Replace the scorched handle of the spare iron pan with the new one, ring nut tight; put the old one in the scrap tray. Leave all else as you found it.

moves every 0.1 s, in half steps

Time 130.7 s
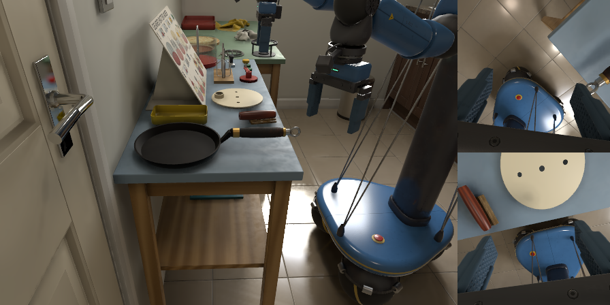C532 R531562505496600497501503600094e602529540 L560578403500600500438500578094e628539439

hold
B502504504
B505514513
B510527525
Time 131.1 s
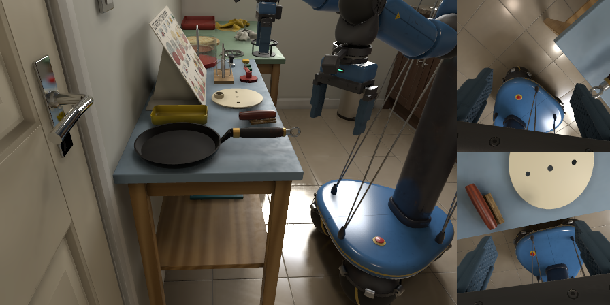C532 R530562499496600496499504600094e600529536 L562577397499600499436501577094e629539436

B515539537
B518548546
B519554551
B520556552
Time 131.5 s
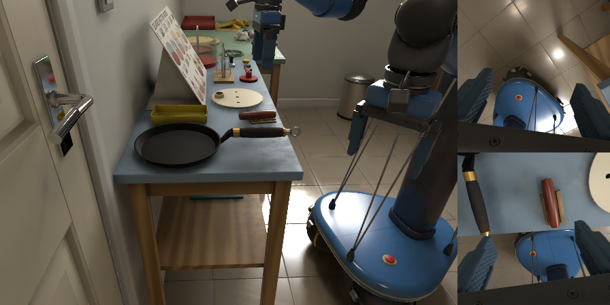C532 R526563454497600496484503599094e592529505 L573578358500600500425500567094e633539410

B519554551
B516548546
B513539537
B510527526
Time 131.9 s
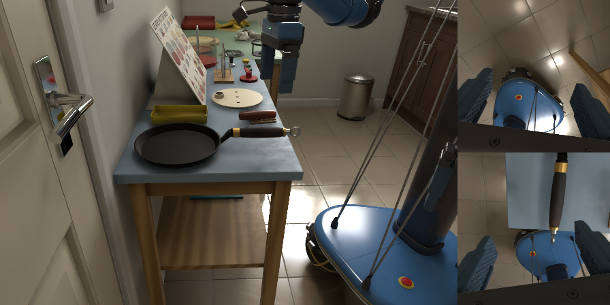C532 R530562415497600496472503596094e588529472 L588578326499600500417499556094e642539384

B506513514
hold
hold
L499494508
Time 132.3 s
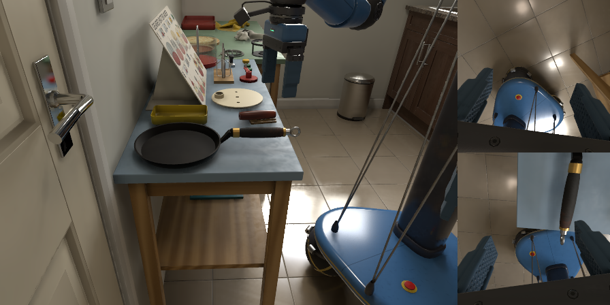C532 R530562413498600496470504595094e587529467 L590577325500600499417500555094e644539380

hold
hold
hold
hold
